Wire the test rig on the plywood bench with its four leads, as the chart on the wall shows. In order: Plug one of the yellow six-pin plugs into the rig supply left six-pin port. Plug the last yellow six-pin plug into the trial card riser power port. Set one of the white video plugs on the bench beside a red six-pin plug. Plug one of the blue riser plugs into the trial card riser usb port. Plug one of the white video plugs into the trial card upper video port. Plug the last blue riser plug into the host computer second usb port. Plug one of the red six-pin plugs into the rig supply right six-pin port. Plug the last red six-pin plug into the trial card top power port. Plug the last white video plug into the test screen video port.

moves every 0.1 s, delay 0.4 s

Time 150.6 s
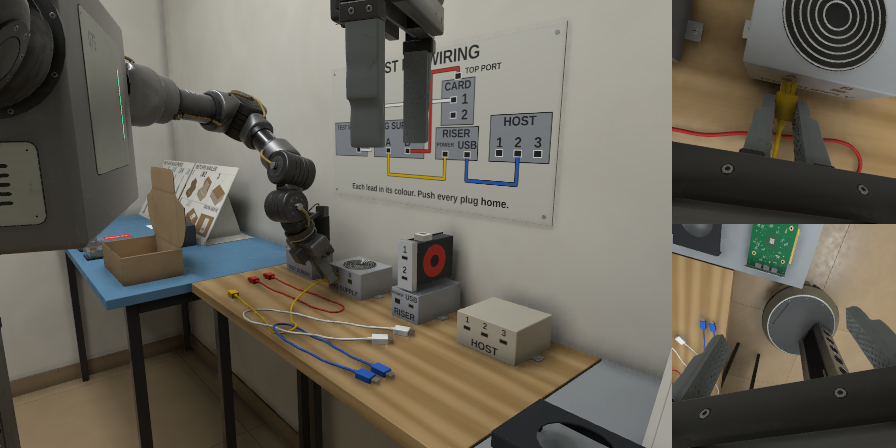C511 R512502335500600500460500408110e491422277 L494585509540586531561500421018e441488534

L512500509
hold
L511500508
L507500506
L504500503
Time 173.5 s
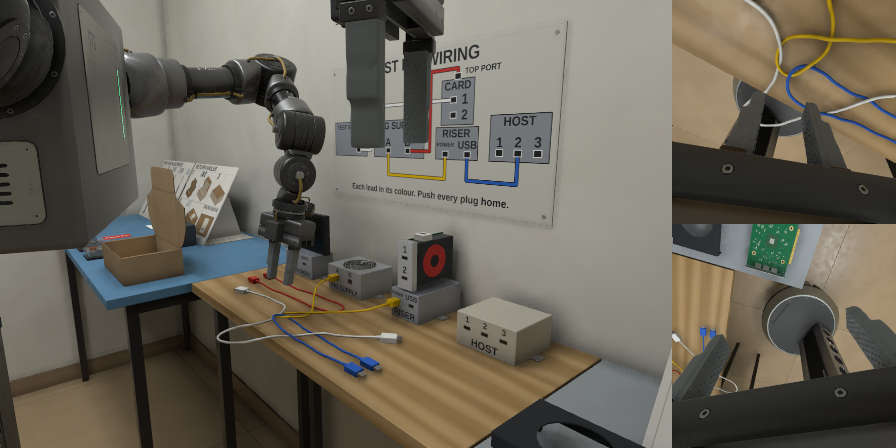C511 R512502335500600500460500408110e492422277 L472572465486599494571505430035e464470517

L524503464492538482500
L524503464494538481500
L523504465495537480500e510514490
L524504464497538479500e510514488
L523505464498537478500e510516489
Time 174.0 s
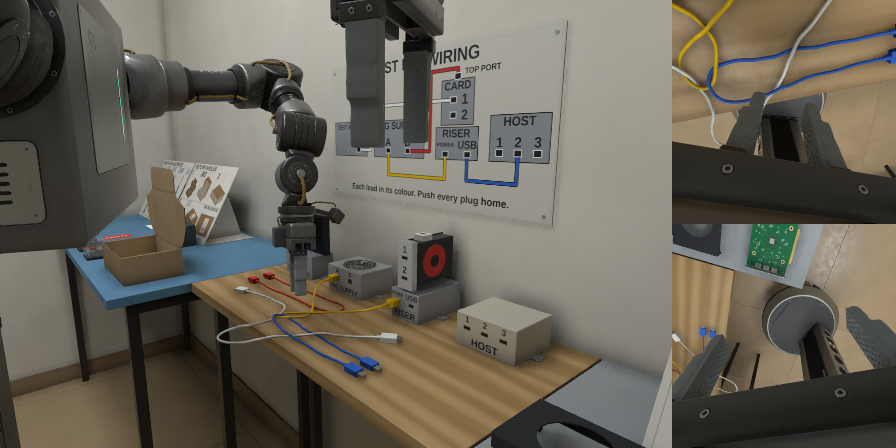C511 R512502335500600500460500408110e492422277 L483573448504598481514480403035e468474513

L523506465499536477500e508518489
L522507467500533477500
L519508470501530479500
L515507477501523483500
L510504485501516488500
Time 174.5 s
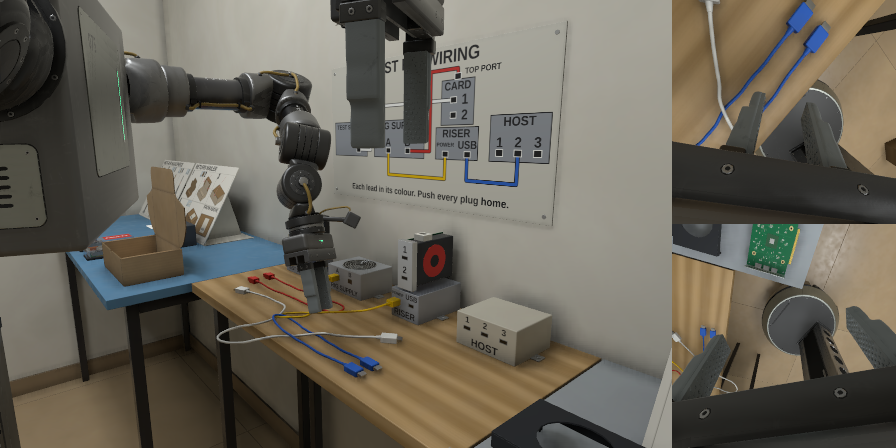C511 R512502335500600500460500408110e491422277 L495575431521593468450483415035e473481507

L505502493
L501501497500503498500
hold
L500500500
hold
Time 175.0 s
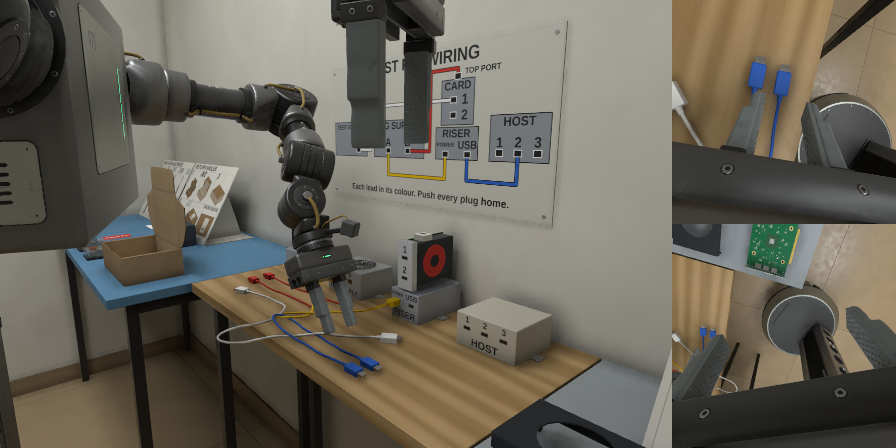C511 R512502335500600500460500408110e492422277 L501578421531587461422500438035e475488504

L501502499500499500496
L502508497
L505515494500498500488
L508523490500497500500
L509525489
L508523490500498500500
L506518493
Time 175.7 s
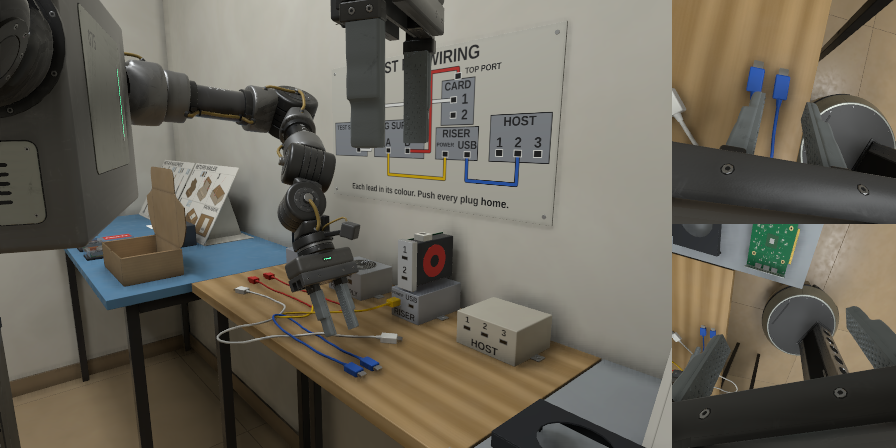C511 R512502335500600500460500408110e492422277 L501579420531587461422500438031e475489504

L504513495
L502509498
L500507499
L500505500
L500503500
